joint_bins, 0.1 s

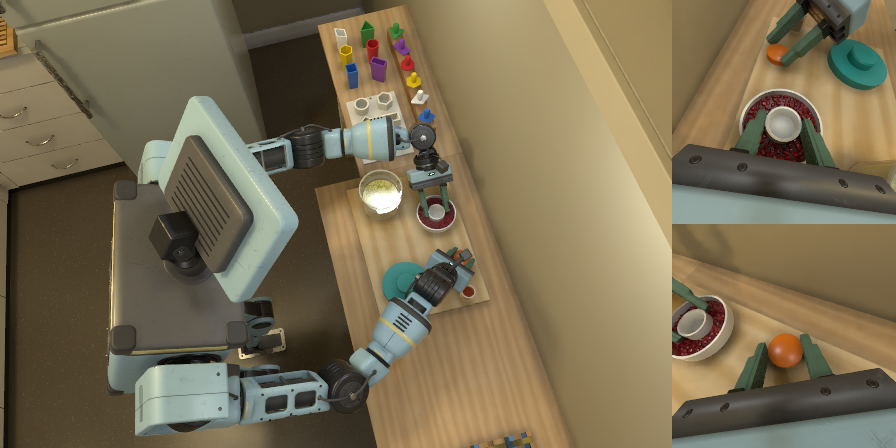R joints 83 2 -56 56 -132 46 -3, 708 57 31, 55 52 -66, 69 -72 0, 43. L joints 86 24 -41 42 -86 82 -81, 668 200 45, 7 -75 -66, -99 -10 1, 45. Torso joints 416. Base. Camera 418 -425 1456, -2 41 -91, 99 -14 -8

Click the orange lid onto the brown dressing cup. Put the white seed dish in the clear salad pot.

128 132 129 137 124 133 136 77 125 137 129 149 127 123 149 89 128 128 128 128
